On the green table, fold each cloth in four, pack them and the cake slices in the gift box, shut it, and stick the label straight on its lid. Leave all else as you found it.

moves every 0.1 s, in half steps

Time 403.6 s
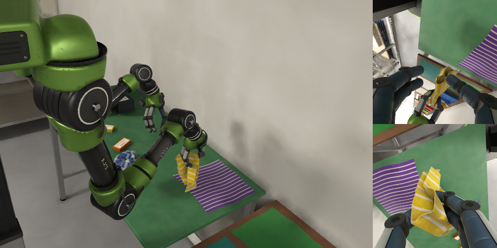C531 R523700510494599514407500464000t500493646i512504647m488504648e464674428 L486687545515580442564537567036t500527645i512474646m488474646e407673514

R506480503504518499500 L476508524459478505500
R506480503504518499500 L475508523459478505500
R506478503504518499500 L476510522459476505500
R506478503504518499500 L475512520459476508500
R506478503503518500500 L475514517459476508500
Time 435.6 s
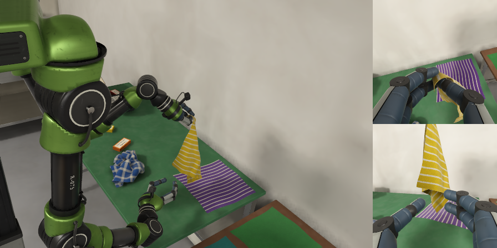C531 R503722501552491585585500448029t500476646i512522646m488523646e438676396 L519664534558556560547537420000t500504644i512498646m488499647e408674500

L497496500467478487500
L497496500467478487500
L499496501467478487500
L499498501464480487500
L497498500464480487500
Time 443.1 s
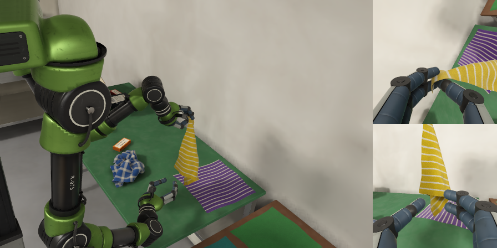C531 R503722501552491585585500448029t500476646i512522646m488523646e438676396 L518666534567544559481588457000t500504644i512499645m488499647e412673499

L493510498526528525500
L493510498526528525500
L494510497527528527500
L494510497527528527500
L496508498529526525500
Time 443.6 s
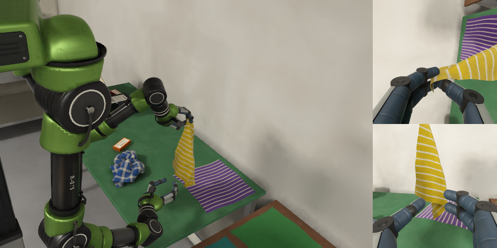C531 R503722501552491585585500448029t500476646i512522646m488523646e438676396 L517668534571546553457588481000t500504644i512499645m488499647e413673498

L496508498530524527500
L497508500531522528500
L496508498530522530500
L496508498530522530500
L496508498530522527500
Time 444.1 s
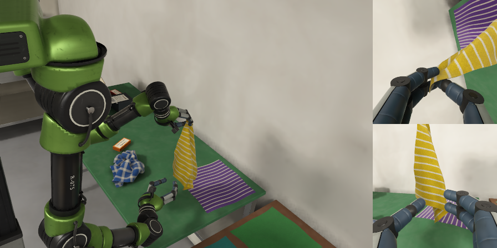C531 R503722501552491585585500448029t500476646i512522646m488523646e438676396 L517670534570549552440580506000t500503644i512499646m488499647e414672497

L497508500530522527500
L499506499530522527500
L499506499527524530500
L497502500526524531500
L496502498521526532500
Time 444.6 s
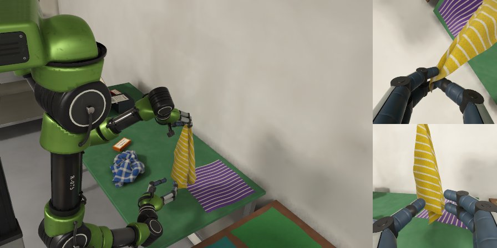C531 R503722501552491585585500448029t500476646i512522646m488523646e438676396 L517672533568554550428560535000t500503644i512498646m488499647e415672496

L497502500517528533500
L497500500515528535500
L497500503515528535500
L497500500515528535500
L497500500514528533500
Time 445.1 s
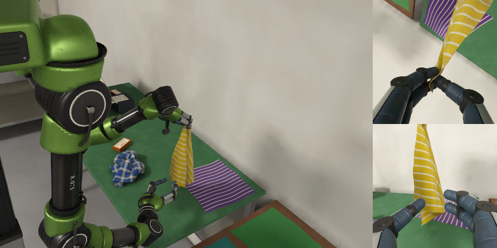C531 R503722501552491585585500448029t500476646i512522646m488523646e438676396 L517672533563565543425536556000t500503643i512498646m488499647e418671496

L497500500514528533500
L496500498514528533500
L496498498514528536500
L499498499515526535500
L499498499513524529500
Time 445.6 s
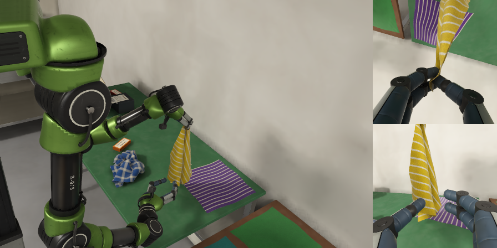C531 R503722501552491585585500448029t500476646i512522646m488523646e438676396 L516673533553576538432511573000t500503643i512498646m488499647e422669496

L499498499509518522500
L497498500505512514500
L497498500
hold
hold
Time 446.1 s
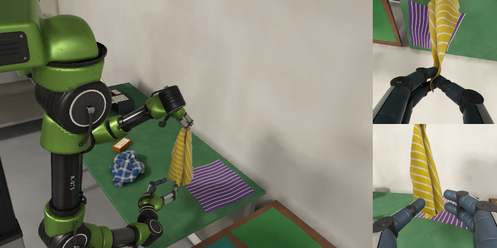C531 R503722501552491585585500448029t500476646i512522646m488523646e438676396 L516673533549579537437503577000t500503643i512498646m488499647e424669496

hold
hold
L497498500
hold
hold
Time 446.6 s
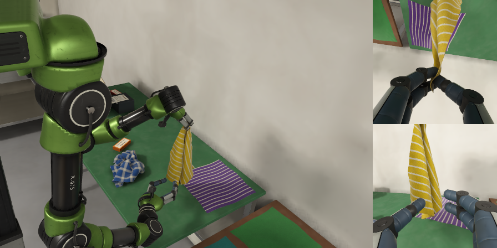C531 R503722501552491585585500448029t500476646i512522646m488523646e438676396 L516673533549579537437503577000t500503643i512498646m488499647e424669496

hold
hold
hold
hold
hold
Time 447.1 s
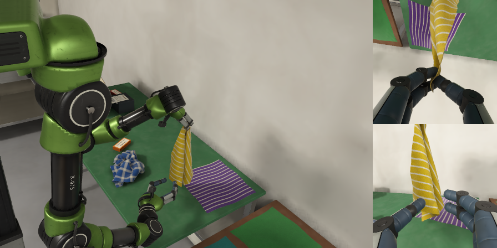C531 R503722501552491585585500448029t500476646i512522646m488523646e438676396 L516673533549579537437503577000t500503643i512498646m488499647e424669496

hold
hold
hold
hold
hold
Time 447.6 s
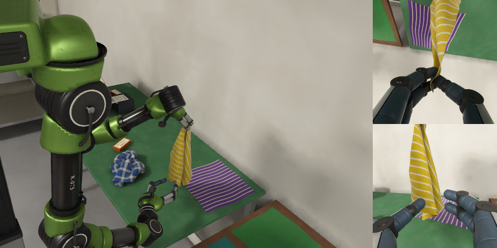C531 R503722501552491585585500448029t500476646i512522646m488523646e438676396 L516673533549579537437503577000t500503643i512498646m488499647e424669496

hold
hold
hold
hold
hold
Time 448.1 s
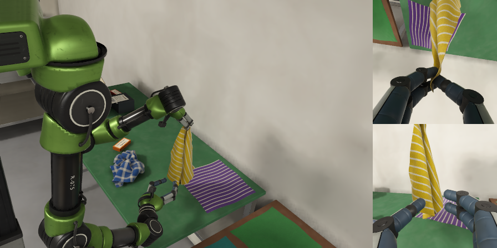C531 R503722501552491585585500448029t500476646i512522646m488523646e438676396 L516673533549579537437503577000t500503643i512498646m488499647e424669496

hold
hold
hold
hold
hold
hold
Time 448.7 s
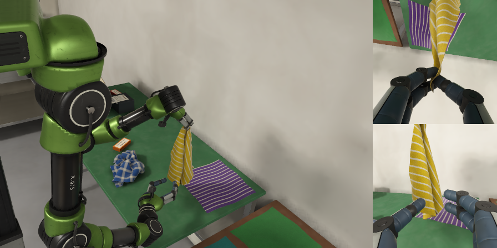C531 R503722501552491585585500448029t500476646i512522646m488523646e438676396 L516673533549579537437503577000t500503643i512498646m488499647e424669496

hold
hold
hold
hold
hold
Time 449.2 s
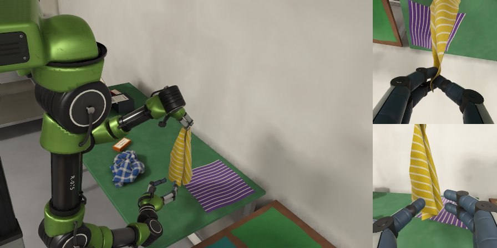C531 R503722501552491585585500448029t500476646i512522646m488523646e438676396 L516673533549579537437503577000t500503643i512498646m488499647e424669496

hold
hold
hold
R497500497 L496506498
R496500496499504501500 L494514497
R495502491499506501500 L493524493
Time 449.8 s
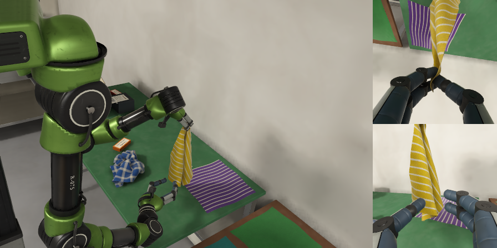C531 R503722500553491585585500447029t500476646i512522646m488523646e438676395 L516674533549579537437503577000t500503643i512498646m488499647e423669496

R495502488497508500500 L495530488
R495502486497510500500 L495534483499502499500
R495502486497512500500 L497536481
R496504484497512503500 L500536479
R499504484497510503500 L501534475
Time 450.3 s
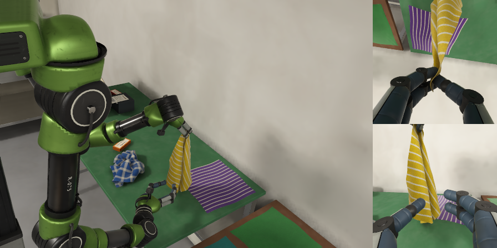C531 R502723498559493581581500441029t500476646i512522646m488523646e436676392 L516681530550579536437504578000t500503643i512498646m488499647e420670495

R501502486497510503500 L504530472
R501502486499510501500 L506528471499500499500
R501504486499510501500 L509522468
R502504487499508501500 L511518465
R502502487497508503500 L514510465
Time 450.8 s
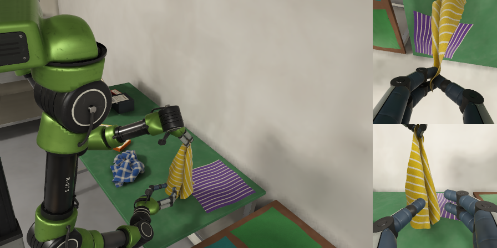C531 R503724495564496576576500436029t500476646i512522646m488523646e434675389 L518687523550579536437504578000t500503643i512498646m488499647e419670493

R502502487497508503500 L516504464
R502502487 L517500463499502499500
R502502487499506501500 L519498464
R502502487499506501500 L519498464
R502502490499506501500 L520498466499500499500
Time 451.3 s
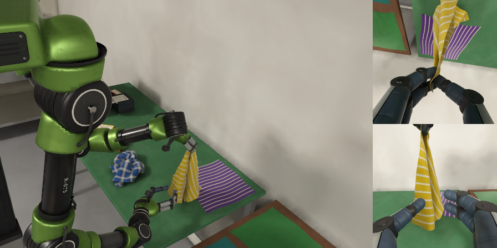C531 R504725492568498573573500432029t500476646i512522646m488523646e433674388 L522688516551578535438505578000t500503643i512498646m488499647e423669491

R502500490499504501500 L521498464
R502500490499504501500 L521498464
R502500490497504500500 L520498463
R502502490499504501500 L520498466500500497500
R500500492 L516498470
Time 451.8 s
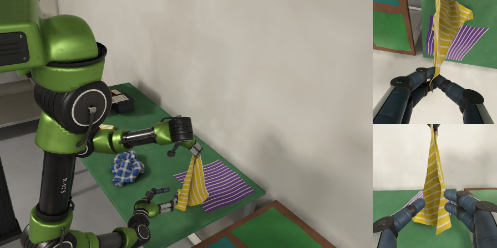C531 R505725490570499571571500430029t500476646i512522646m488523646e431674387 L527688509551578535438506578000t500503643i512498646m488499647e427666488

R500500494499502501500 L512498478
hold
hold
R497500500
L497500500
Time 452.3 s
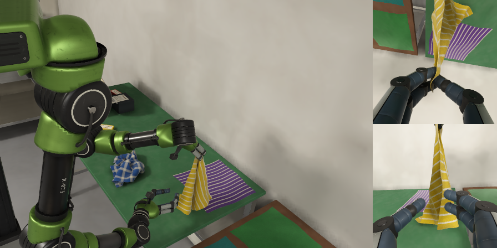C531 R506726489571501571571500429029t500476646i512522646m488523646e431674387 L529688505552578536438506578000t500503643i512498646m488499647e429665487

hold
hold
R497498500
hold
hold
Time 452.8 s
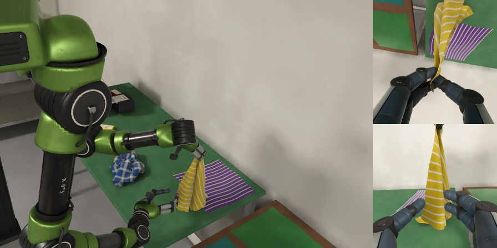C531 R506726489571501571571500429029t500476646i512522646m488523646e431674387 L529688505552578535438506578000t500503643i512498646m488499647e429665487

hold
hold
L496498501
R497498503
hold
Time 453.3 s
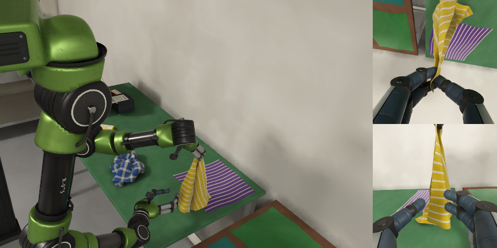C531 R506726489571501571571500429029t500476646i512522646m488523646e431674387 L529688505552578535438506578000t500503643i512498646m488499647e429665487

hold
hold
hold
hold
hold
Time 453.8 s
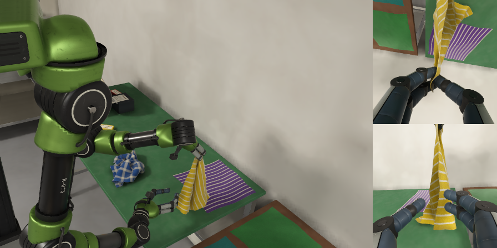C531 R506726489571501571571500429029t500476646i512522646m488523646e431674387 L529688505552578535438506578000t500503643i512498646m488499647e429665487

hold
hold
hold
hold
hold
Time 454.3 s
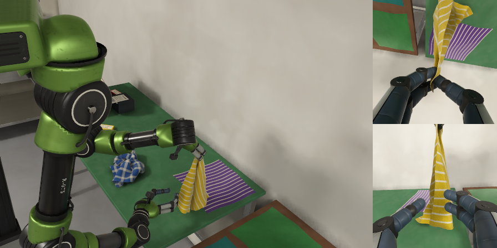C531 R506726489571501571571500429029t500476646i512522646m488523646e431674387 L529688505552578535438506578000t500503643i512498646m488499647e429665487

hold
hold
hold
hold
hold
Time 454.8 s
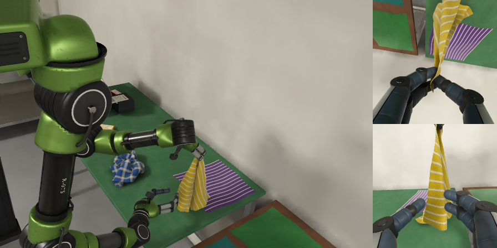C531 R506726489571501571571500429029t500476646i512522646m488523646e431674387 L529688505552578535438506578000t500503643i512498646m488499647e429665487

hold
hold
hold
hold
hold
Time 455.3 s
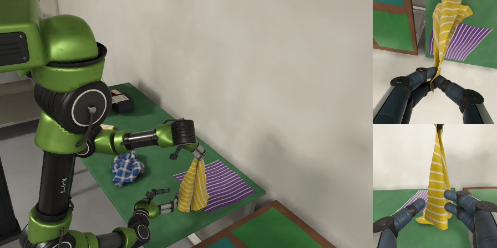C531 R506726489571501571571500429029t500476646i512522646m488523646e431674387 L529688505552578535438506578000t500503643i512498646m488499647e429665487

hold
hold
hold
hold
hold
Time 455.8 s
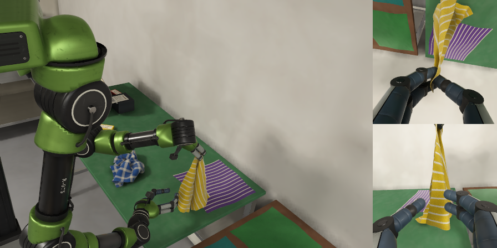C531 R506726489571501571571500429029t500476646i512522646m488523646e431674387 L529688505552578535438506578000t500503643i512498646m488499647e429665487

hold
hold
hold
hold
hold
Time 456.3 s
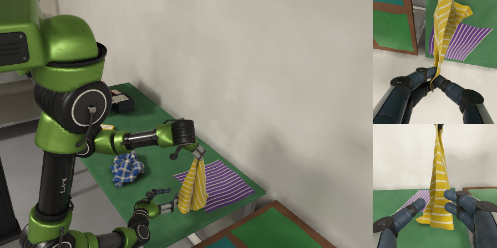C531 R506726489571501571571500429029t500476646i512522646m488523646e431674387 L529688505552578535438506578000t500503643i512498646m488499647e429665487

hold
hold
hold
hold
hold
hold
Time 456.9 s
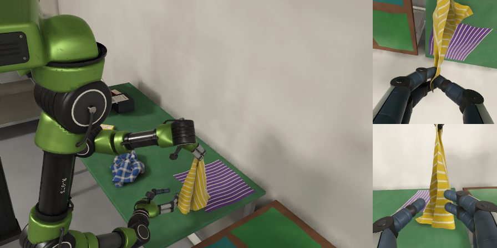C531 R506726489571501571571500429029t500476646i512522646m488523646e431674387 L529688505552578535438506578000t500503643i512498646m488499647e429665487

R494504503497502503500
R493510507493504507500
R488518514487506512500
R485524519482506516500
R482528525478506520500
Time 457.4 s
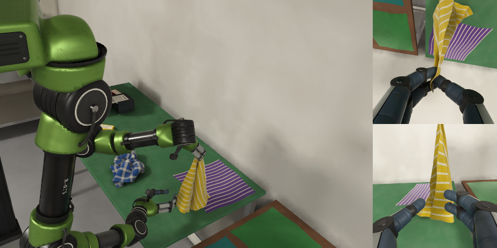C531 R504729492573511568568499427029t500476646i512522646m488523646e432674385 L529688505552578535438506578000t500503643i512498646m488499647e429665487

R477526529478508520500
R472526534478510520500
R469522537479512519500
R472518531482510516500
R476512522487510512500
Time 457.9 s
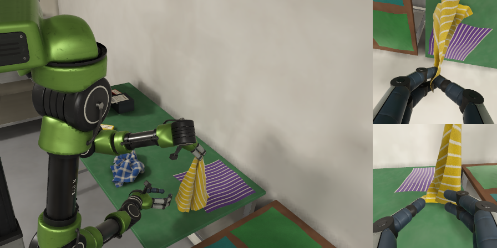C531 R499735498574531559563497422029t500476646i512522646m488523646e438674383 L529688505552578535438506578000t500503643i512498646m488499647e429665487

R484506512491506508500
R490502507
hold
hold
hold
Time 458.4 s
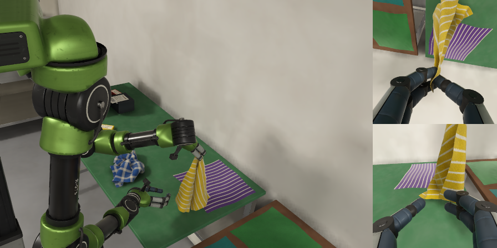C531 R498736499575535557561496421029t500476646i512522646m488523646e440674383 L529688505552578535438506578000t500503643i512498646m488499647e429665487

hold
R499502501
R503508503497504503500
R507520507494510505500
R515534513487518509500
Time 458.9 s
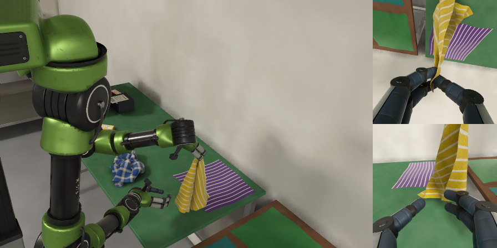C531 R499737500575536555560496420029t500476646i512522646m488523646e441675384 L529688505552578535438506578000t500503643i512498646m488499647e429665487

R520546516482528513500
R526552520481536515500
R526550520481546515500
R522542521484554515500
R515530522487560512500
